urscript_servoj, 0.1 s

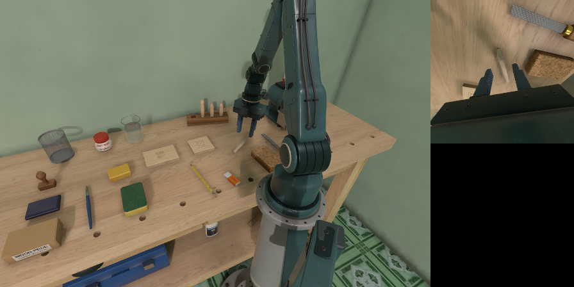R joints 61 29 124 -7 32 -133, 195 -291 881, 4 13 -99, -97 25 -1, 43. Camera 51 419 1379, 28 -74 -61, -93 -36 0
servoj([1.0644, 0.5147, 2.1672, -0.1197, 0.5538, -2.3253])
rq_move(155)

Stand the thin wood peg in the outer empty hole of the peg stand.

servoj([1.0505, 0.5731, 2.1823, -0.1156, 0.4799, -2.3196])
